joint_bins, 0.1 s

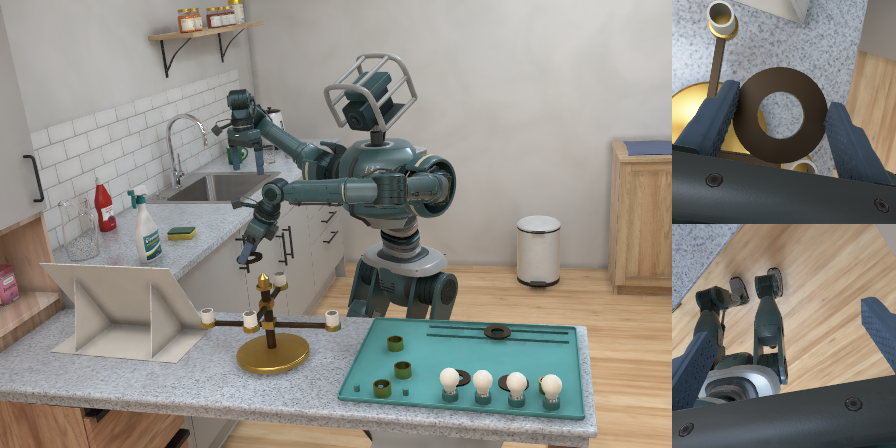R joints 154 55 -115 108 -48 107 -129, 330 -262 437, 0 0 -100, 0 -100 0, 110. L joints 106 21 -98 88 -77 57 9, 525 -40 270, 23 -46 -85, -85 -53 6, 65. Torso joints 426. Base. Camera 1530 1430 920, -64 -70 -32, -72 69 -9

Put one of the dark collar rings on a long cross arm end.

128 128 128 128 128 128 128 255 125 111 119 107 119 124 149 138 128 128 128 128
